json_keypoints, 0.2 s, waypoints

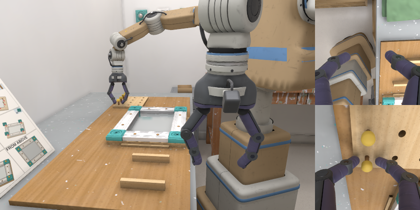R 450 -483 46, 5 14 -99, -92 40 1, 25, tips 0 -21 146, 0 21 147. L 356 348 170, 0 0 -100, 92 -40 0, 58, tips 0 38 146, 0 -37 146. Base. Camera 540 641 374, -24 -92 -30, -96 26 -3
{"right": {"points": [443.8, -499.5, 165.2, 471.2, -491.8, 46.4, 429.4, -473.9, 46.6], "thumb": [0.0, -21.5, 146.2], "index": [0.0, 20.6, 146.5]}, "left": {"points": [355.6, 348.3, 289.6, 391.7, 332.6, 169.7, 320.1, 363.5, 169.5], "thumb": [0.0, 37.7, 145.9], "index": [0.0, -36.9, 146.5]}, "base": [0.0, 0.0, 0.000]}

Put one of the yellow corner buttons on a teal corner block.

{"right": {"points": [444.3, -498.9, 164.7, 472.1, -491.5, 45.9, 429.8, -473.3, 46.1], "thumb": [0.0, -21.4, 146.3], "index": [0.0, 20.7, 146.6]}, "left": {"points": [355.6, 348.4, 289.6, 391.6, 332.6, 169.7, 320.1, 363.6, 169.5], "thumb": [0.0, 37.0, 145.9], "index": [0.0, -36.6, 146.4]}}
